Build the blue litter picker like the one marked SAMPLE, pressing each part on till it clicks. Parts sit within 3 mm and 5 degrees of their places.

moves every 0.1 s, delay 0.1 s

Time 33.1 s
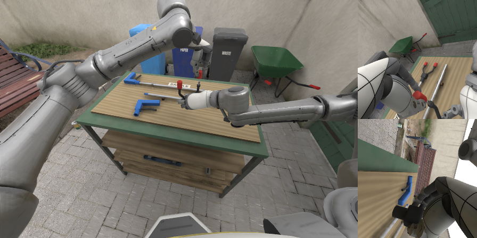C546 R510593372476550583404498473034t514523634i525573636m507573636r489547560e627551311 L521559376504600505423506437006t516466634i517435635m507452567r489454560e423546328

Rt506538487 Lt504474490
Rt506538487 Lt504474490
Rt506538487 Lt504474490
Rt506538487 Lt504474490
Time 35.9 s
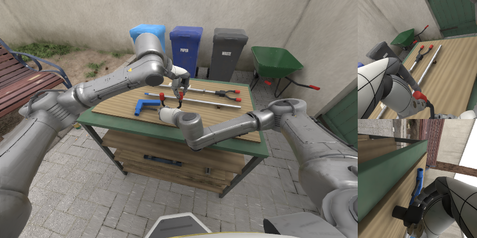C546 R490611370513550585401498516034t514523634i525573636m507573636r489547560e594576330 L502582369503600503427505431006t516465634i517435635m507452567r489454560e404563321

Rt506540486i497478493m499480492r500500501 L500507499
Rt507545482i497476491m498478490 L499506498
Rt508549479i497473490m498476489 L499506499
Rt508551477i497472489m498475488
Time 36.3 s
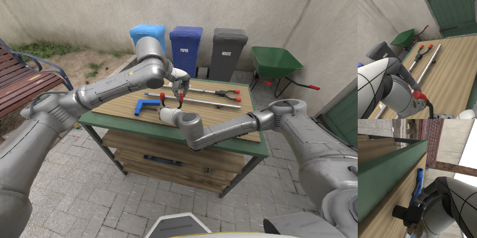C546 R490611370512551585401498516033t514524634i525573636m507573636r489547560e594577330 L502584369504600503427505431006t516465634i517435635m507452567r489454560e404565321

Rt508550477
Rt508550477
Rt508550477 Lt503479493i503522491
Rt508550477 L499500499t501491498i501510497
Rt508550477 L499499499t500501500i501500500
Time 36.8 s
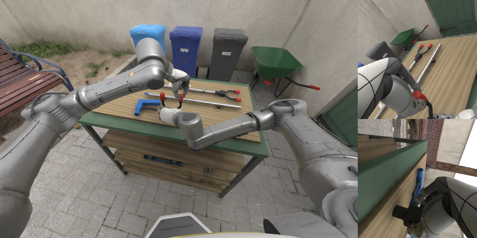C546 R490611370513551585401498516033t514524634i526573636m505573636r489547560e594577330 L502584369504600503427505431006t516465634i517435635m507452567r489454560e404565320

Rt508550477 Li500499500
Rt508550477
Rt507550477 Lt500500499i500500499
Rt507550477 L500499499t500502500i500499500
Rt506546481i496475491m501478490r500500499 L500495499499500500500t499506500i500494500m500500502r500501502
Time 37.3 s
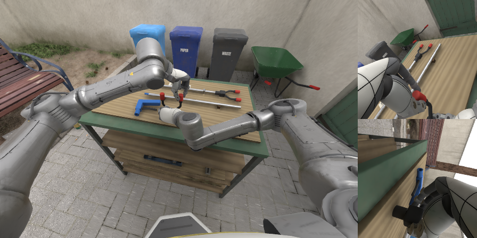C546 R490611370513550585401498516033t514524634i526573636m505573636r489547560e594576330 L502584369503600503427505431009t516467634i517432635m507452567r489454560e404565320

Rt505538486i497479493m501481492 L501490499498500501500t499509500i500491500m500501505r500501506
Rt505538487m500482493 L503485503494500502500t499506500i499493500m499500507r500501506
Rt505538487 L507484507489501504500t500502500i500497500m499500506r500501506
Rt505538487 L513488512486501505500m500500507r500501505
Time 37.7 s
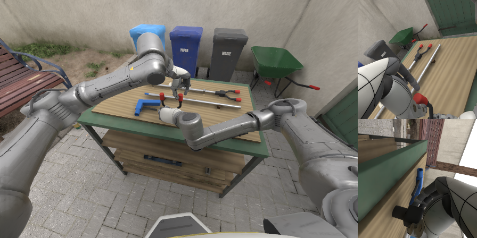C546 R490611370513550585401498516034t514523634i526573636m508573636r489547560e594576330 L503581370502600499427501431021t514475634i517424635m507453572r489455565e406562322

Rt505538486 L518494514485501505500i500501500m500500502r500501504
Rt505538486 L514500511489500504500m500500502r500501503
Rt505538487 L506503505495500502500m500500502
Rt505538487 L500506500
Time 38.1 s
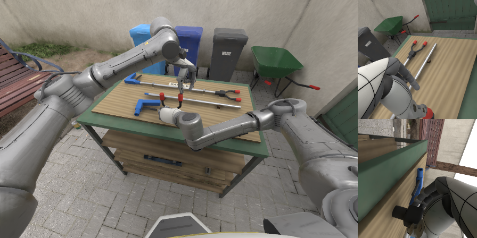C546 R490611370513550585401498516034t514523634i526573636m507573636r489547560e594576330 L508579374495598479427483434020t514475634i517424635m507452577r489456570e418553327

Rt505538487 L498508498m500500502
Rt506540485i497478492m499481492r500500501 L499510498
Rt506545482i497476491m499479490 L499513499m500500501
Rt507549479i496473490m499477489 L498515499t500501501
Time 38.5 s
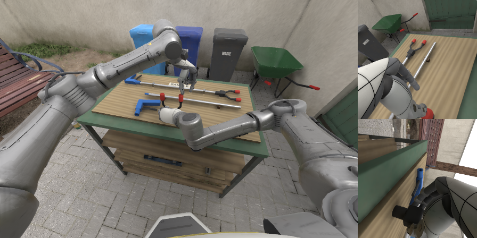C546 R490611370513550585401498516034t514523634i526573636m507573636r489547560e594577330 L508580375495598479427482434019t515473633i517424635m507453579r489457571e419554327

Rt508551477i496472489m498476489 L497516499
Rt508551476 L496516499t499504502
Rt508551477 Lt499506503
Rt508551477i498473490 Lt498509503
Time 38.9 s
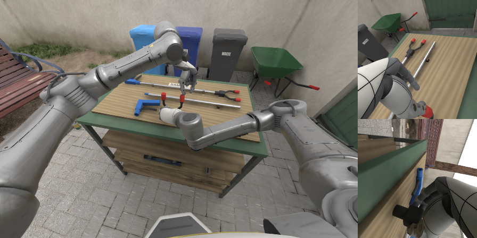C546 R490611371512550585401497516033t514523634i524573636m506572635r489547560e594577331 L509581375494597478427481434014t516468632i516424635m507453580r489457571e419554328

Rt507551477 Lt498511503
Rt507551477 Lt498513503
Rt507551477 L495510500t498514503
Rt507551477 L495505499t498515503
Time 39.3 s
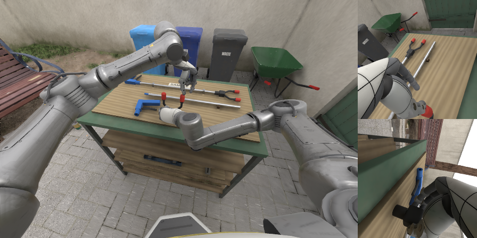C546 R490611371512551585401497516033t514523634i526572636m506572635r489547560e594577331 L509581375494597478427481434014t516468633i516424635m507453580r489457571e419554328

Rt507551477 L496502499t498513503
Rt507551477 L496500498t498510502
Rt507551477 L498499496
Rt507551477 L499499493t500502500
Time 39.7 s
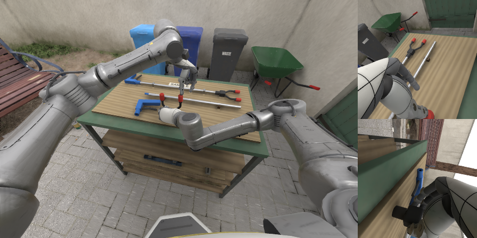C546 R489611370513551585401498516033t514523634i527572636m506573635r489547560e594577330 L508580375494597478427481434026t513481636i516424635m507453580r489457571e420553327

Rt507551477 L500503493t501499499
Rt507551477 L500507495t501496499
Rt507551477 L499512498t501495499
Rt507551477 L499515499t501493499
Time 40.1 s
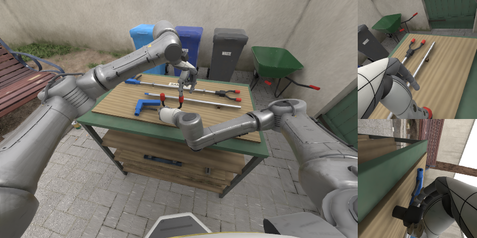C546 R490611370513550585401498516033t514523634i526573636m506572635r489547560e594577330 L509581373495598479427482434028t513483635i516424635m507453580r489457571e419554327

Rt507551476 L499516499t502491499
Rt507551477 L498514499t502491499
Rt507551477 Lt502491499
Rt507551476 Lt502491499
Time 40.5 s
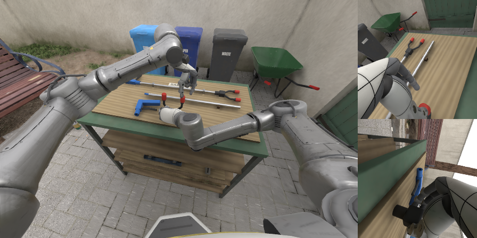C546 R490611370512550586401497516033t514523634i526572636m506572635r489547560e594577330 L509583373494597478427480434025t514479634i516424635m507453580r489457571e419555328

Rt507552476m500478490 Lt502492500
Rt507552477 Lt501492500
Rt507552477
Rt507552477 L497508500
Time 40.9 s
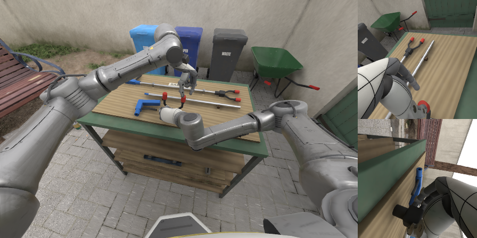C546 R490611371512550586401496516033t514522634i526572636m506571635r489547560e594577330 L509583373494597478427480434020t514475633i516424635m507453580r489457571e419555328

Rt507552476m500479491 L497504499t501495501
Rt507552476 L498501499
Rt507552476 L499499499
Rt507552476 L503500501
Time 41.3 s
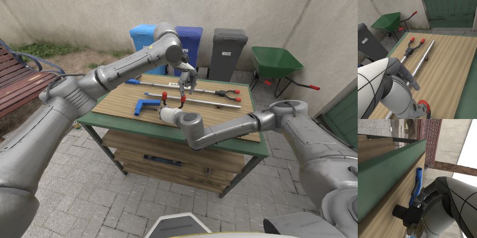C546 R490611370512551585401496516033t514522634i526572636m506571635r489547560e595577330 L508582373494597478427481434019t515473634i516424635m507453580r489457571e419555327

Rt507552476i496474490 L508501504
Rt507552476 L508505503
Rt507552476 L504508501
Rt507552476 L501511499
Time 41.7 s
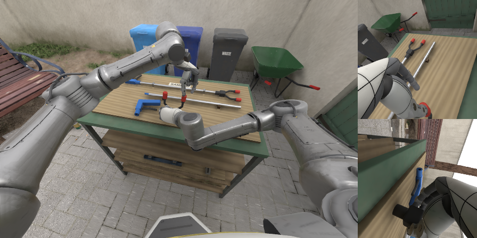C546 R490611370512551585401496516033t514522634i524572635m506571635r489547560e595577330 L511582374494597478427481434021t514476635i516424635m507453580r489457571e421555327

Rt507552476 L499515499
Rt507552476 L499515499t502492498
Rt507552476i499474491 L498515499
Rt507552476
